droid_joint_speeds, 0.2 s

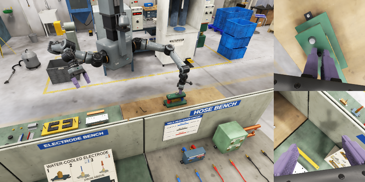R joints 60 135 -30 127 -64 32 -92, 301 -521 1444, 59 -1 -81, 34 -90 26, 94. L joints 79 43 -101 66 -69 0 -41, 559 371 988, 0 0 -100, 41 -91 0, 13. Torso joints 588. Base. Camera 1206 -856 2072, -58 53 -62, 69 72 -3

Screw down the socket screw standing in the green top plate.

[0.00, 0.00, 0.00, 0.00, 0.00, 0.00, 0.00, 0.00, -0.16, 0.01, 0.32, -0.05, -0.13, -0.17, 1.96, 0.86, 0.000, 0.000, 0.000, 0.00]
